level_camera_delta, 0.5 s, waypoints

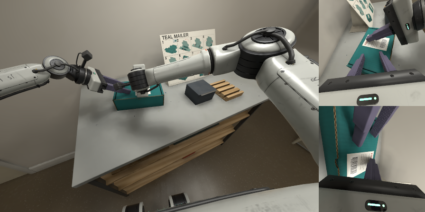R -95 327 501, -13 56 82, -9 -83 55, 0. L -175 327 446, 64 63 43, 55 2 -84, 56. Base. Head -10 46. Camera 419, 0 72 70, 100 0 0

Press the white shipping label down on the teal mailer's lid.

R508508445498500499500 L500508499497500500500 B500500500 E501500
